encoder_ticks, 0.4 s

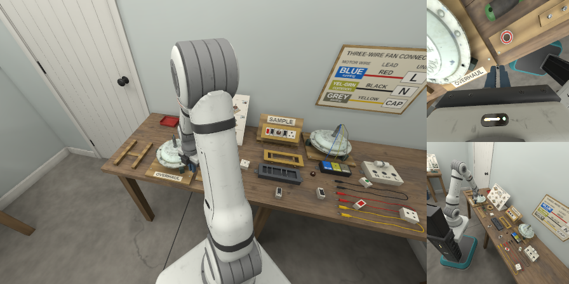R joints 14 20 128 1 31 56, 450 -97 83, 1 1 -100, -95 -32 -1, 8. Torso joints 466. Base. Head -35 43. Camera -8 103 706, 60 -42 -68, -57 -82 0
2211,2277,3506,2061,2404,2687,8,466,0,0,2048,1652,2533

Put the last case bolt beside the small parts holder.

2393,2259,3571,2054,2360,2398,0,466,0,0,2048,1652,2533
